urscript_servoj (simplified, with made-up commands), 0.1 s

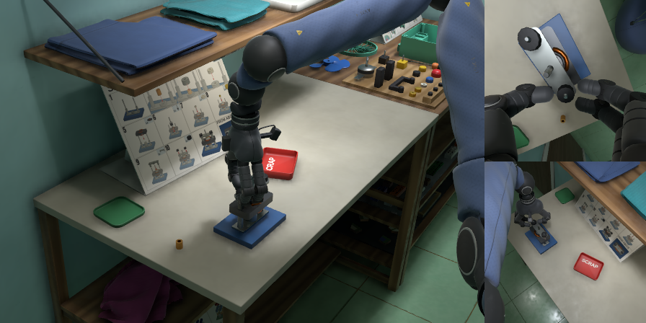R joints 2 131 -2 122 -66 33 19, 516 -574 115, 0 0 -100, -31 95 0, 32, tips 0 -28 159, 15 26 160, -15 26 161. Torso joints 370. Base. Camera 592 629 904, -5 -86 -50, -100 4 3
servoj([0.0331, 2.2801, -0.0321, 2.1212, -1.1590, 0.5826, 0.3365])
rq_move(202)
set_thumb([0.000, -0.028, 0.159])
set_index([0.015, 0.026, 0.160])
set_middle([-0.015, 0.026, 0.161])
set_torso([0.370])
set_base([0.000, 0.000, 0.0000])

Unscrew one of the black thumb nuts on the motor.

servoj([0.0323, 2.2806, -0.0322, 2.1193, -1.1591, 0.5847, 0.3349])
set_index([0.015, 0.026, 0.159])
set_base([0.000, 0.000, 0.0001])
